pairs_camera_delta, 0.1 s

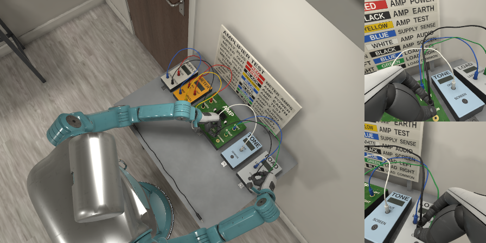R 308 229 1213, -34 -6 94, 83 -48 27, 0, tips 15 36 124, 16 58 125, 7 45 63. L 147 52 1279, 27 73 63, -82 52 -24, 0, tips 15 -37 124, 17 -58 126, 7 -45 63. Base. Camera 1348, 0 -36 -93

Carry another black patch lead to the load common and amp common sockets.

R: position x=+1 y=+10 z=+30 rotation rx=+2.5 ry=+1.9 rz=-3.4 grip=-1 thumb thumb_x=+1 thumb_y=+12 thumb_z=-4 index index_x=+2 index_y=-10 index_z=-4 middle middle_x=+0 middle_y=+0 middle_z=+0 | L: position x=+17 y=+11 z=+30 rotation rx=+0.7 ry=+1.8 rz=+0.1 thumb thumb_x=+1 thumb_y=-13 thumb_z=-4 index index_x=+2 index_y=+13 index_z=-4 middle middle_x=+0 middle_y=+0 middle_z=+0 | base forward=+0 left=+0 turn_left=+0.0
